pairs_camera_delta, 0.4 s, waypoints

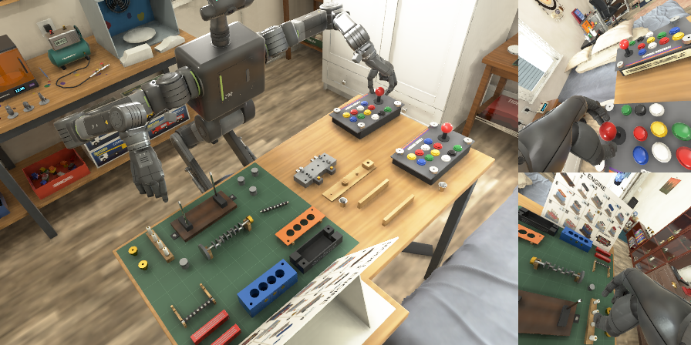R -263 55 1038, 10 71 70, 37 63 -68, 19, tips 14 23 124, 15 71 126, 6 43 74, -10 41 66, -22 39 60. L 459 -314 1438, 9 71 70, -94 -17 30, 39, tips 15 -20 124, 24 -74 125, 6 -74 126, -10 -40 66, -21 -39 60. Base. Camera 1735, -10 -70 -70

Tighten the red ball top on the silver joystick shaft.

R: position x=+0 y=+1 z=+0 rotation rx=+0.1 ry=+0.0 rz=-0.2 grip=-1 thumb thumb_x=+0 thumb_y=+1 thumb_z=+0 index index_x=+0 index_y=+0 index_z=+1 middle middle_x=+0 middle_y=+0 middle_z=+0 ring ring_x=+0 ring_y=+0 ring_z=-1 little little_x=+0 little_y=+1 little_z=-1 | L: position x=+1 y=+1 z=+0 rotation rx=-4.2 ry=-33.0 rz=-33.0 grip=+1 thumb thumb_x=-1 thumb_y=+1 thumb_z=+0 index index_x=+0 index_y=+0 index_z=+0 middle middle_x=+0 middle_y=+0 middle_z=+0 ring ring_x=+0 ring_y=+0 ring_z=-1 little little_x=+1 little_y=+0 little_z=-1 | base forward=+0 left=+1 turn_left=+0.0
